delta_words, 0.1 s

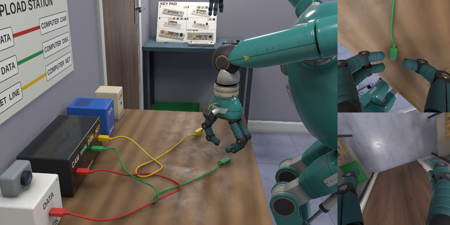R 229 175 1695, 0 100 0, -39 0 -92, 126, tips 0 -75 146, 12 74 147, -12 74 147. L 146 426 804, 3 100 1, -70 1 71, 29, tips 0 24 130, 12 -23 131, -12 -23 131. Base. Camera 474, 0 38 93, 100 -1 0

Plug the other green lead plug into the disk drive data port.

R right 0 L down 25 near 1 tipaway 0 close 1t500500500i500499500m500500500 B500500500
